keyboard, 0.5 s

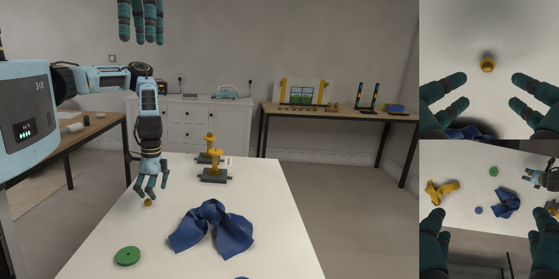R -112 -27 466, 0 100 0, -8 0 100, 112, tips 19 -66 131, 19 66 131, -19 66 131, -19 -66 131. L -169 428 713, 0 100 1, 26 -1 96, 52, tips 19 34 117, 19 -34 117, -19 -34 117, -19 34 117. Base. Camera 475, 1 32 95, 100 -3 0

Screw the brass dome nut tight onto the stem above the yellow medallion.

L> f2 q1 x1
